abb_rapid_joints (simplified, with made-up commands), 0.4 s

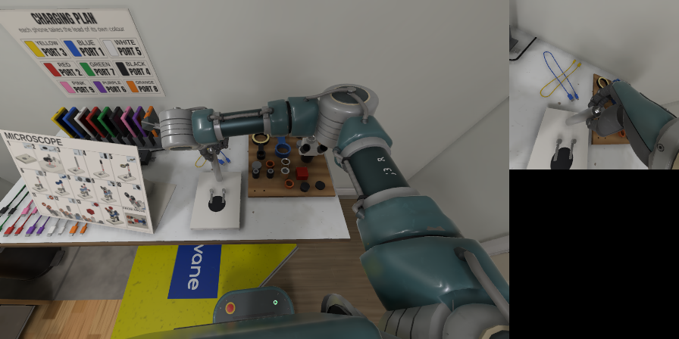R joints 85 10 -95 99 51 -100 112, 522 79 175, 0 1 -100, 91 -42 0, 17, tips 13 30 124, 23 63 125, 6 61 124, -10 42 56, -22 42 51. Torso joints 684. Base. Head -6 55. Camera 119 -14 637, 58 -6 -81, -10 -99 0
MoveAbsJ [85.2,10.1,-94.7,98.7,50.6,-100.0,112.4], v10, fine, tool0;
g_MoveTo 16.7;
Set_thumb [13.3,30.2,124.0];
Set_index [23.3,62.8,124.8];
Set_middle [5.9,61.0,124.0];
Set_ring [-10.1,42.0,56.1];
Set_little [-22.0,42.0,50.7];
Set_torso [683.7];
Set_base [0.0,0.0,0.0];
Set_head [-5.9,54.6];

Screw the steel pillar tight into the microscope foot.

MoveAbsJ [89.8,-3.9,-100.6,73.9,76.2,-113.5,152.3], v300, fine, tool0;
g_MoveTo 1.6;
Set_thumb [17.9,49.5,117.9];
Set_index [22.5,54.4,122.3];
Set_middle [5.9,55.3,121.6];
Set_ring [-10.2,42.2,56.0];
Set_little [-21.5,41.7,50.9];
Set_torso [685.9];
Set_base [0.2,0.1,0.0];
